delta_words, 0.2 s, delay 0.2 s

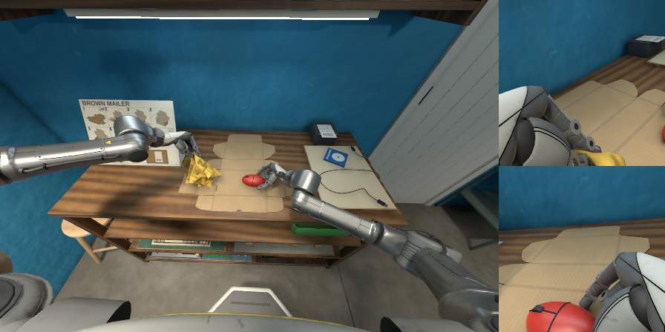R 44 586 453, -71 71 2, 3 0 100, 37, tips 13 14 133, 16 86 136, 7 47 75, -11 45 66. L -213 468 481, 40 91 -10, -40 7 -91, 0, tips 18 -47 134, 30 -55 136, 6 -52 136, -11 -49 130. Base. Head 3 47. Camera 1429, 0 74 67, 100 0 0

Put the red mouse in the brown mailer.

R right 0 open 13t498492500i500511499m500500506r500499505 L right 0t502483493i492515494m500507496r500501500 B500500500
